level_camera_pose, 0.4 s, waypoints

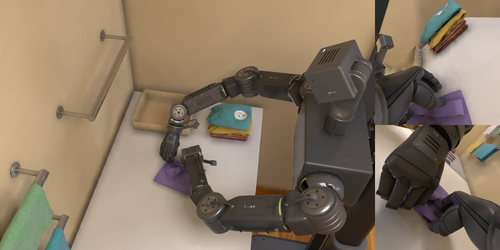R -57 1297 980, 0 100 1, -36 0 -93, 20, tips 12 23 104, 18 56 106, 3 55 105, -10 55 102, -23 58 92. L 36 1300 950, 0 100 -1, -6 -1 -100, 20, tips 12 -23 105, 17 -55 105, 3 -56 105, -11 -56 102, -23 -58 91. Base. Camera 2121, 0 75 67, 100 0 0
R486824495500600501464500407020t500500500i500500500m500500500r500500500l500500500 L509825488500600499494499400020t500500500i500500500m500500500r500500500l500500500 B500500500

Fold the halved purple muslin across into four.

R485816496500600501460500408020l499499500 L510816487500600500499500400020r501499500
